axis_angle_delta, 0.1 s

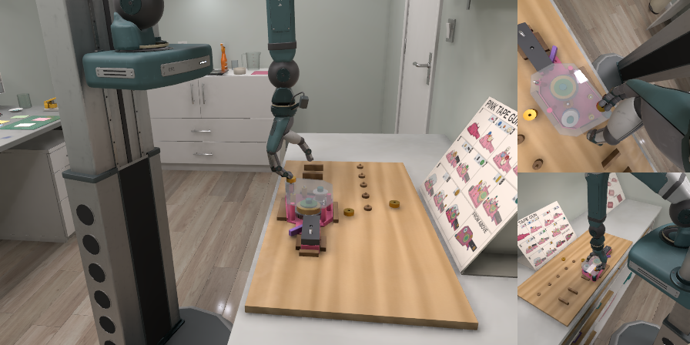R 408 125 116, 50 32 -80, -68 -43 -60, 52, tips 15 14 124, 24 80 125, 7 81 126. Base. Camera 771 -843 493, -41 84 -36, 90 43 -3

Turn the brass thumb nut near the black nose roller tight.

position: -0.2 0.2 0.0; rotation: 0.00 -0.08 1.00 6.5; gripper: 6.1; thumb: 0.0 0.0 0.0; index: 0.1 1.3 0.0; middle: -0.1 0.6 0.1
base: 0.0 0.0 0.0
